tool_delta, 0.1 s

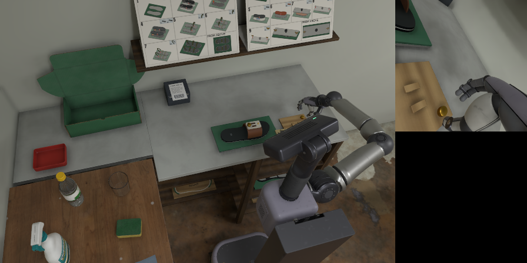R 557 1216 1038, 0 100 1, -57 -1 82, 40, tips 13 13 104, 20 66 105, 5 65 105, -8 34 55. Base. Camera 1274, 1 80 60, 100 -2 0

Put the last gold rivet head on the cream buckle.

R499498516500500500491t500505500i499495500m500495500r500500500 B500500500
